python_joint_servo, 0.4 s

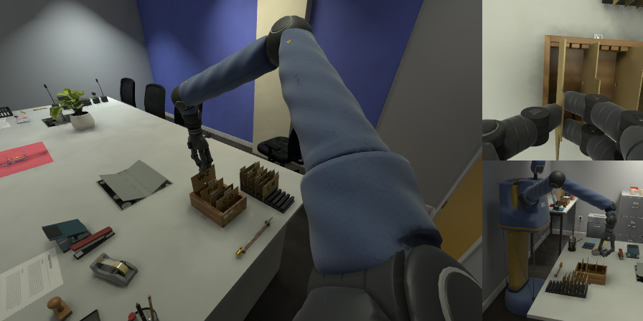R joints -54 141 32 86 -63 29 -56, 834 -500 964, -5 -5 -100, -99 -9 6, 0, tips 0 -10 175, 15 8 177, -15 8 177. Torso joints 650. Base. Head -44 31. Camera 122 -70 1489, 61 -60 -52, -70 -72 0
arm.servo_j([-0.947, 2.463, 0.557, 1.498, -1.099, 0.498, -0.982])
arm.gripper.move(0.000)
arm.move_thumb(0.000, -0.010, 0.175)
arm.move_index(0.015, 0.008, 0.177)
arm.move_middle(-0.015, 0.008, 0.177)
torso.move(0.650)
base.move(0.000, 0.000, 0.000)
head.move(-0.773, 0.536)

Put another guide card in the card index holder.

arm.servo_j([-0.964, 2.470, 0.553, 1.491, -1.091, 0.495, -0.980])
arm.move_thumb(0.000, 0.015, 0.160)
arm.move_index(0.015, -0.013, 0.167)
arm.move_middle(-0.015, -0.014, 0.167)
head.move(-0.772, 0.536)
